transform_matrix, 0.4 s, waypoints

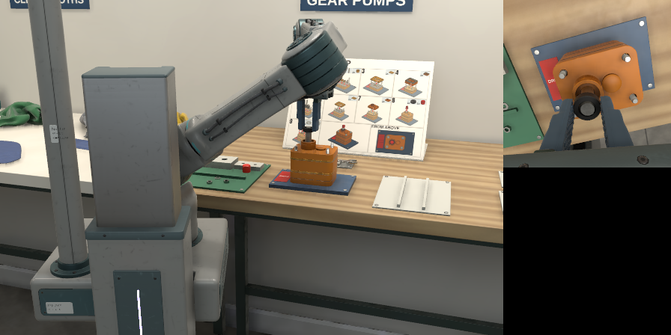R 339 -325 146, 0 0 -100, -46 -89 0, 27. Camera -1068 -212 492, 95 2 -31, 2 -100 -1
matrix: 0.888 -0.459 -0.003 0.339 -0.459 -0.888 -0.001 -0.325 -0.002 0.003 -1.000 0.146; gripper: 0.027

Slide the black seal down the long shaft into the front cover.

matrix: 0.888 -0.459 -0.007 0.339 -0.459 -0.888 0.003 -0.325 -0.007 0.000 -1.000 0.129; gripper: 0.000
